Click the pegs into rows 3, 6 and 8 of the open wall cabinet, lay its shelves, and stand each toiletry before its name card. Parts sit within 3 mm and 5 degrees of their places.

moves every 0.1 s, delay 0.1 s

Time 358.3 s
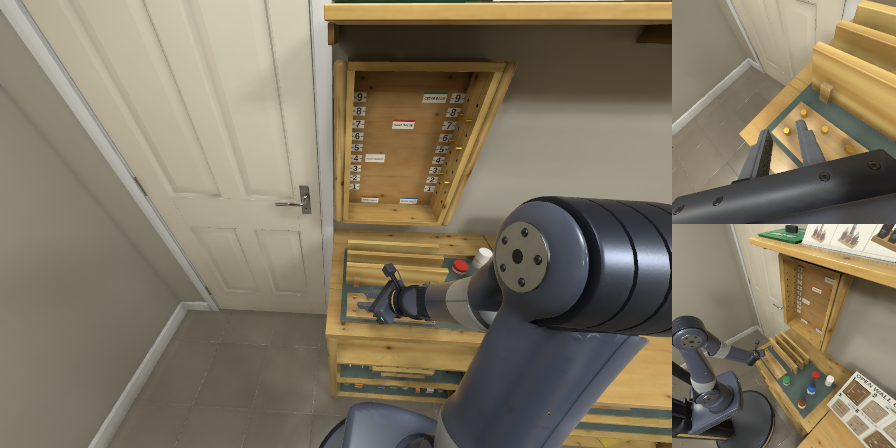C540 R520652338444570544561500579032e550532283

R501507498
hold
hold
hold
hold
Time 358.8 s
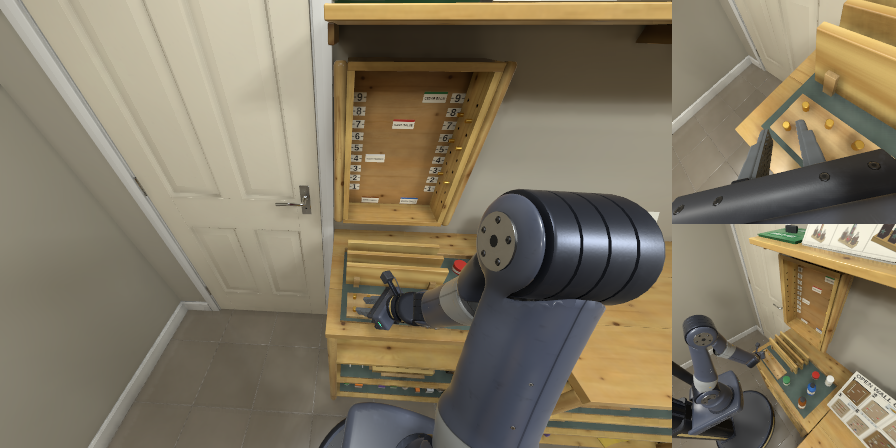C540 R520655338444571544561500579032e550533285

R500500501
hold
hold
hold
R498505502500501500488
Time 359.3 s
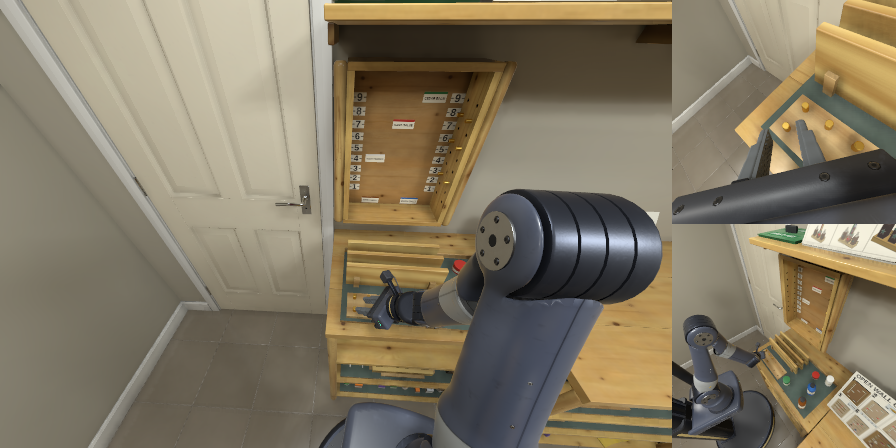C540 R520655338444571544561500579032e550534285

R494512504
R490519507
R489523508
R490520507
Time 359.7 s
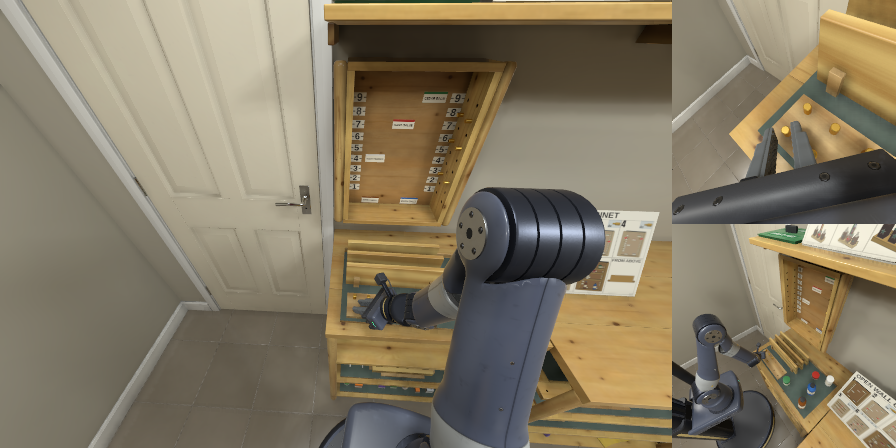C540 R516662341445571544562500578020e548539295

R493514505500500500481
R497506502
hold
hold
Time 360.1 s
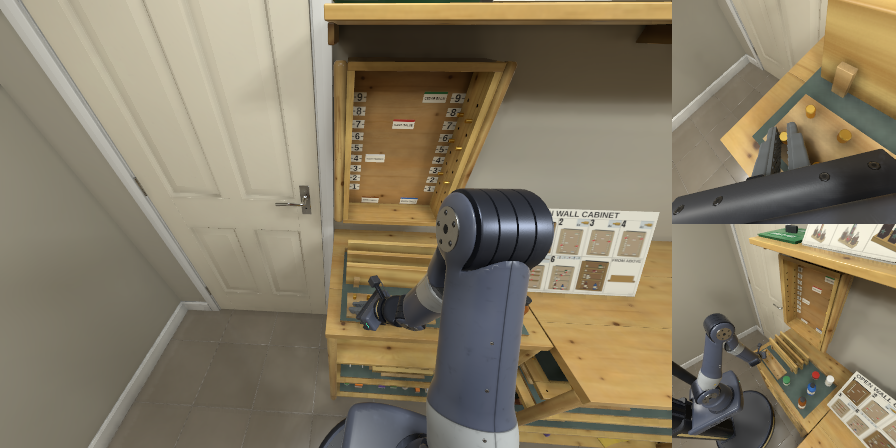C540 R514666343445571544562500578011e547542300

R500499499
R500491499
R500481500500500501500
R500467501498502505500
R500456505495505510500
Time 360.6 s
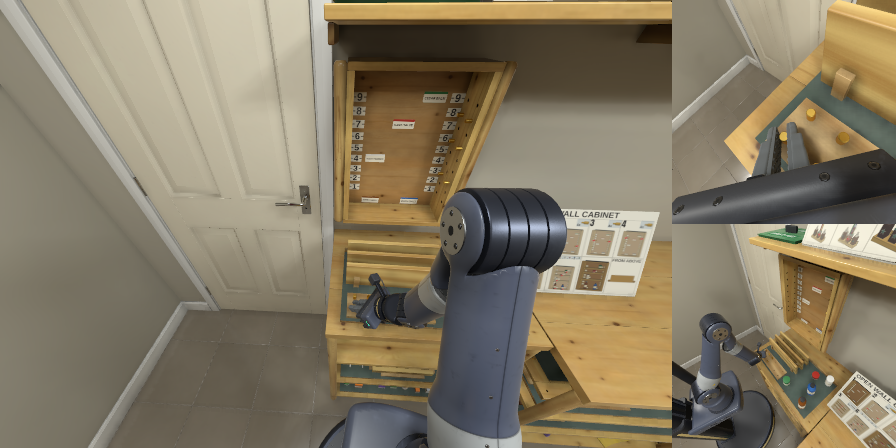C540 R514661343444570544562501578011e547537291

R501451511492508517500
R501448519490511523500
R503451527489513525500
R503456532489513526500
